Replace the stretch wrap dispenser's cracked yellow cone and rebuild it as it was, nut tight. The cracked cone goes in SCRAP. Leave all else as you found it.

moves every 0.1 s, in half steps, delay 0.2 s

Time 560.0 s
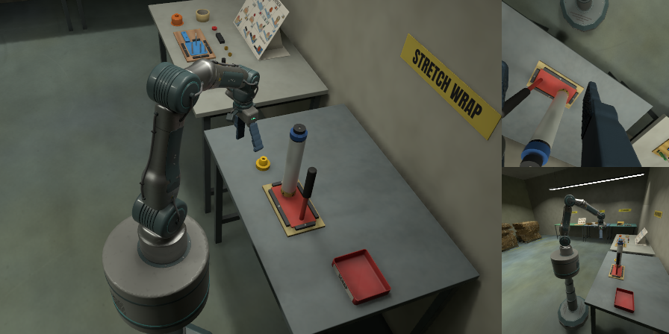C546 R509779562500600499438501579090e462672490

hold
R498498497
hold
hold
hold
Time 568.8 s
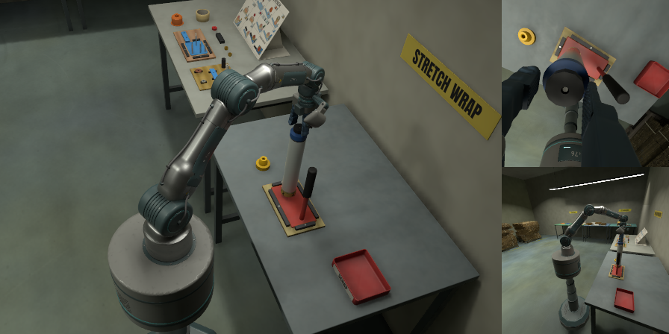C546 R567787579504600492549491413060e499695518

R467498502501628502500
R468498511501628502500
R472498519501628502500
R477496522501628502500
R484496525501628502500
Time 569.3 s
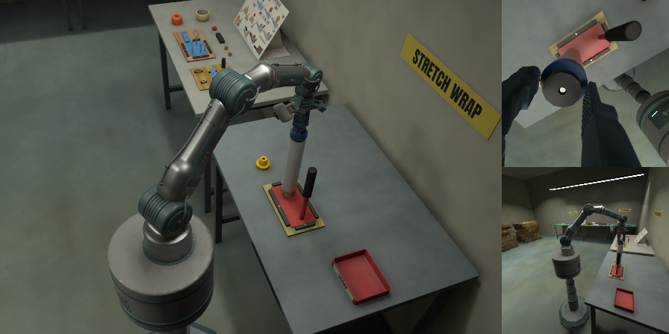C546 R560787578496600493445492417060e498694517

R490498527501626502500
R497498530501626502500
R504498529501628502500
R513496528503628500500
R518496524503628500500
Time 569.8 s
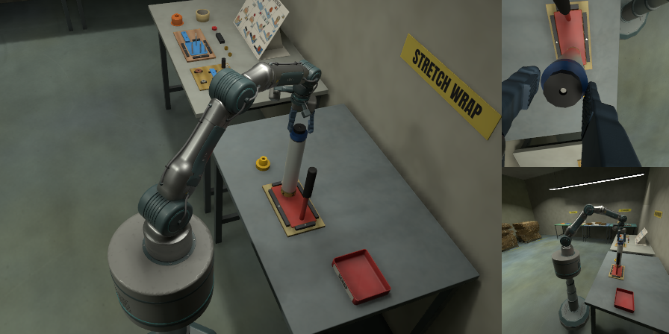C546 R556787585492600500401492514060e498695519

R523496518503626500500
R526498511501626502500
R531498504502628499500
R532498499502628499500
R530496490502628499500
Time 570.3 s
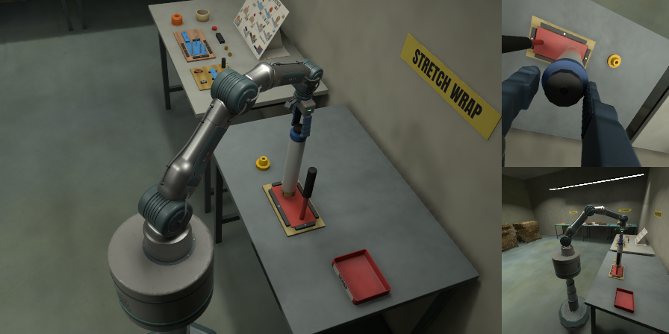C546 R561787592497600508470492595060e499696520

R528496484501628502500
R525496476500628500500
R520498473500626500500
R512498469500626500500
R505498466500628500500
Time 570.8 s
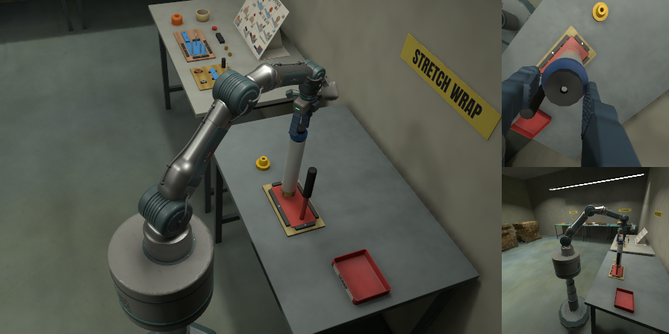C546 R569787590506600506573491568060e500697520

R496498465500628500500
R489498468500620500476
R487498482500578500500
R488498494
R493498500498504501500
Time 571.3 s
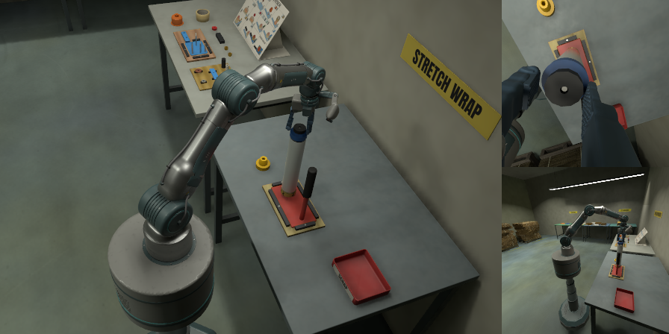C546 R570787582509600498593491466060e499695518

hold
hold
hold
hold
R502496506500450500500
R503496518500400500500
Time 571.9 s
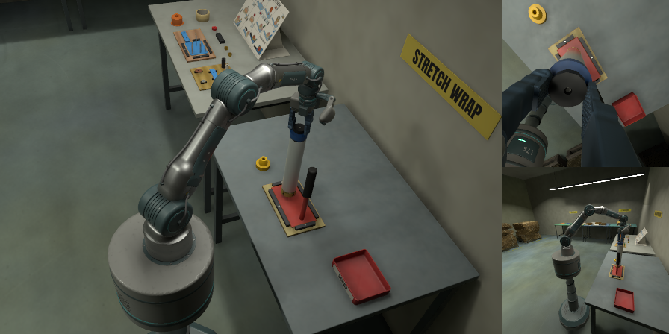C546 R569787582508600496588491453046e499695519

R500496523499374498500
R495496524500372497500
R488496521502372499500
R484496519502372499500
R478496514502372499500
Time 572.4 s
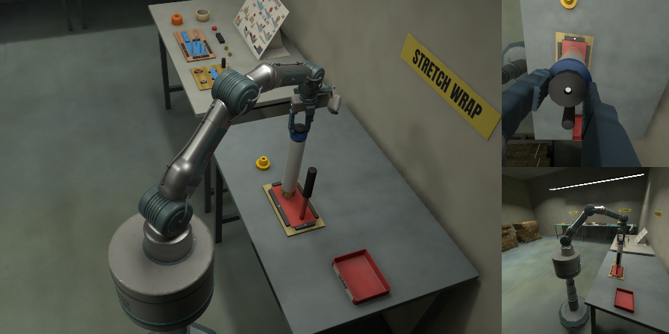C546 R569787587508600503592492539046e499696519

R476496511502372499500
R474496505502372499500
R472496499502372499500
R474496492502372499500
R475496486502372499500
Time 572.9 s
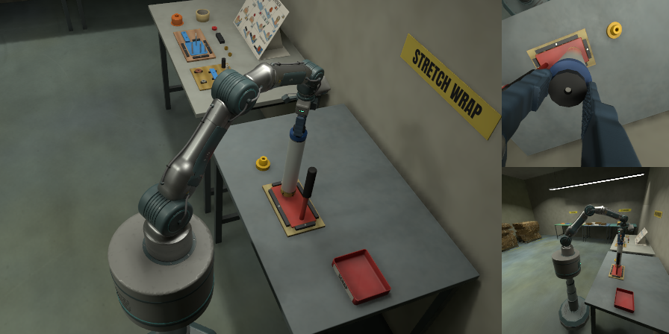C546 R564787591500600508505492600046e499696519

R477496480502374499500
R482496476502374499500
R487496472500372500500
R492496469498372501500
R498496467498372501500
